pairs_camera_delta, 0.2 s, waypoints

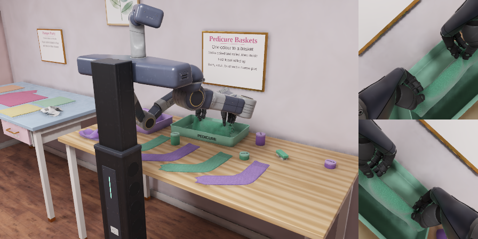R 271 21 1902, 1 93 37, 40 -34 85, 4, tips 18 35 125, 23 54 127, 4 54 126, -13 47 122, -28 49 109. L 136 -7 1988, 8 94 34, -69 30 -66, 5, tips 16 -34 125, 21 -54 126, 4 -53 126, -13 -47 122, -27 -49 109. Base. Camera 751, -2 -95 -32

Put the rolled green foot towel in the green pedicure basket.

R: position x=-10 y=+15 z=-10 rotation rx=-1.4 ry=-0.2 rz=+0.7 grip=-4 thumb thumb_x=+0 thumb_y=+27 thumb_z=-11 index index_x=-3 index_y=-15 index_z=-6 middle middle_x=+0 middle_y=-8 middle_z=-4 ring ring_x=+0 ring_y=+0 ring_z=+0 little little_x=+0 little_y=+0 little_z=+0 | L: position x=-10 y=+16 z=-10 rotation rx=-1.6 ry=-0.3 rz=+1.0 grip=-5 thumb thumb_x=+1 thumb_y=-26 thumb_z=-10 index index_x=-1 index_y=+13 index_z=-6 middle middle_x=+1 middle_y=+9 middle_z=-4 ring ring_x=+0 ring_y=+1 ring_z=+0 little little_x=+0 little_y=+0 little_z=+0 | base forward=+0 left=+0 turn_left=+0.0
